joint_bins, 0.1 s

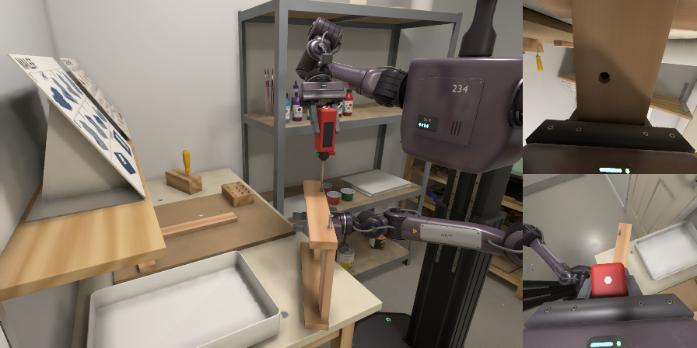R joints 115 64 -85 125 -70 28 93, 417 -112 410, 17 53 -83, 95 -30 0, 42. L joints 6 7 -69 87 38 1 11, 461 -160 129, 86 -51 0, 51 86 1, 59. Torso joints 787. Base. Camera 890 482 574, -41 -84 -36, -90 44 -1

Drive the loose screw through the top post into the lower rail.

128 128 128 128 128 128 128 73 128 128 128 128 128 128 128 114 128 128 128 128
